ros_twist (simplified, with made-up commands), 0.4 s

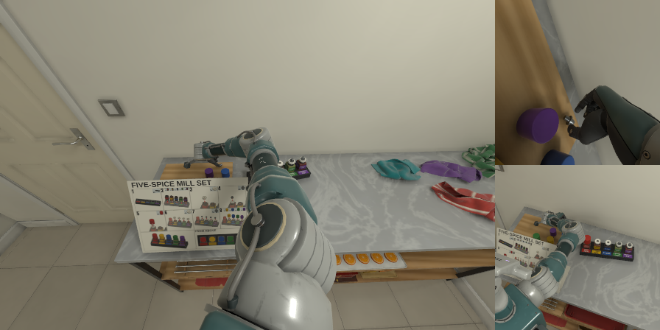R 477 -661 50, -33 -29 -90, 68 -73 -2, 15, tips 15 25 124, 15 68 126, 6 43 74, -10 40 66, -21 39 60. Base. Head -70 45. Camera 81 -84 708, 24 -66 -71, -94 -34 0

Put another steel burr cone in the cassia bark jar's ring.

twist: {linear: {x: -0.007, y: -0.008, z: -0.046}, angular: {x: -0.10, y: 0.12, z: 0.01}}
gripper: {position: 0.016}
thumb: {thumb_x: 0.000, thumb_y: 0.000, thumb_z: 0.000}
index: {index_x: 0.000, index_y: 0.000, index_z: 0.000}
middle: {middle_x: 0.000, middle_y: 0.000, middle_z: 0.000}
ring: {ring_x: 0.000, ring_y: 0.000, ring_z: 0.000}
little: {little_x: 0.000, little_y: 0.000, little_z: 0.000}
cmd_vel: {linear: {x: 0.000, y: 0.000}, angular: {z: 0.000}}
head: {pan: 0.00, tilt: 0.00}
